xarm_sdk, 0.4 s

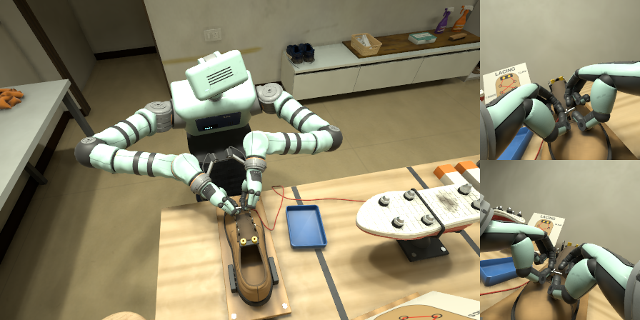R 662 -10 90, 31 66 -69, 88 7 46, 6, tips 14 26 90, 15 53 92, 5 37 62. L 663 3 89, 44 -48 -76, -89 -14 -43, 0, tips 15 -31 90, 17 -43 92, 6 -36 57. Base. Camera 1032 -52 705, -67 10 -74, 21 98 -6
right.set_servo_cartesian([662.5, -10.3, 90.0, 145.9, -33.9, 115.0])
right.set_gripper_position(61)
right.move_thumb(14.3, 26.3, 90.0)
right.move_index(14.7, 52.6, 91.9)
right.move_middle(4.8, 36.8, 61.9)
left.set_servo_cartesian([663.5, 3.0, 89.1, -150.4, -29.7, -96.5])
left.set_gripper_position(0)
left.move_thumb(15.2, -31.4, 90.2)
left.move_index(16.5, -42.9, 92.1)
left.move_middle(5.7, -36.5, 57.0)
base.move(0.0, 0.0, 0.0)

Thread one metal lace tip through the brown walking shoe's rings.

right.set_servo_cartesian([664.0, -10.5, 89.2, 148.1, -24.2, 116.7])
right.set_gripper_position(60)
right.move_thumb(14.3, 26.5, 89.9)
right.move_index(14.6, 52.2, 91.8)
right.move_middle(4.7, 37.0, 62.1)
left.set_servo_cartesian([663.2, 3.2, 89.2, -150.4, -29.7, -96.5])
left.set_gripper_position(2)
left.move_thumb(15.0, -33.4, 89.2)
left.move_index(16.3, -40.2, 90.3)
left.move_middle(5.7, -36.5, 57.1)
base.move(0.1, 0.1, 0.0)
